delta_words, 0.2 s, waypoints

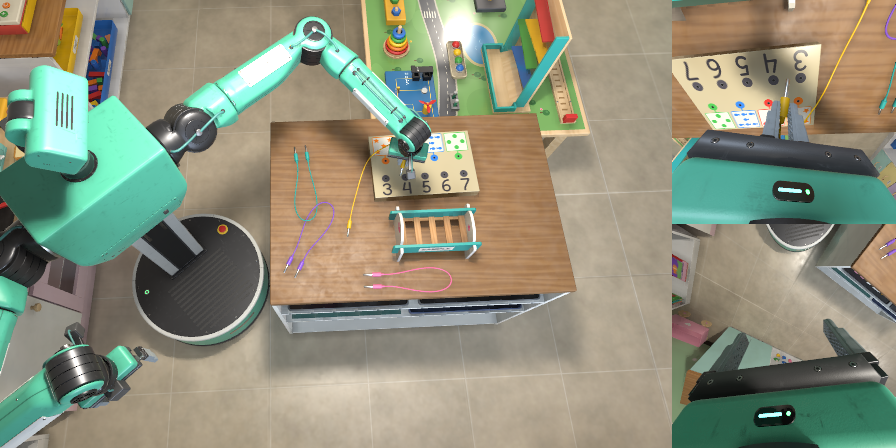R -414 1005 35, 0 100 0, 72 0 69, 110. L 226 1297 690, 2 99 13, -98 -1 19, 12. Base. Camera 1491, 1 94 35, 100 -1 0

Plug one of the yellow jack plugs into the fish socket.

R left 1 tipaway 0 L right 52 down 19 away 37 tipaway 16 cw 11 tipright 5 close 12 B500500500
